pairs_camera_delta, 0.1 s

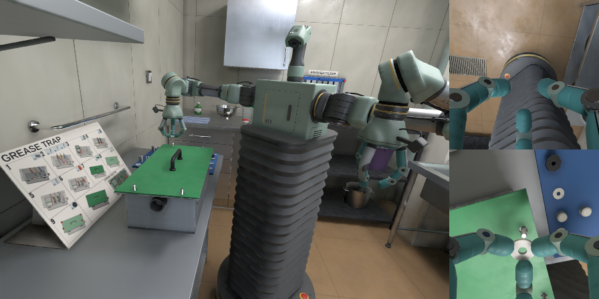R -239 -59 1044, -7 94 32, 74 -17 65, 19, tips 0 -20 132, 15 8 133, -14 8 132. L 346 72 538, -7 95 32, -85 12 -52, 34, tips 0 25 147, 21 -13 146, -22 -13 147. Base. Camera 492, 7 -95 -32

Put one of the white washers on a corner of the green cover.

R: position x=+0 y=+2 z=+0 rotation rx=+0.1 ry=-0.1 rz=-0.3 grip=-14 thumb thumb_x=+0 thumb_y=+4 thumb_z=-2 index index_x=-3 index_y=-3 index_z=-2 middle middle_x=+2 middle_y=-3 middle_z=-2 | L: position x=+0 y=+0 z=+0 grip=+1 thumb thumb_x=+0 thumb_y=+1 thumb_z=+0 index index_x=+0 index_y=+0 index_z=+0 middle middle_x=-1 middle_y=+0 middle_z=+0 | base forward=+0 left=+0 turn_left=+0.0
